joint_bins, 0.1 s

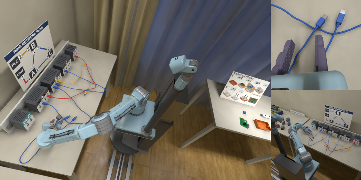R joints -64 71 -45 66 -37 100 -91, 549 293 77, 8 -83 -55, -100 -10 1, 42. Torso joints 481. Base. Camera 195 690 1105, -8 -63 -77, -96 -15 22

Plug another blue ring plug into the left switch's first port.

132 127 128 128 130 137 130 147 128 128 128 128
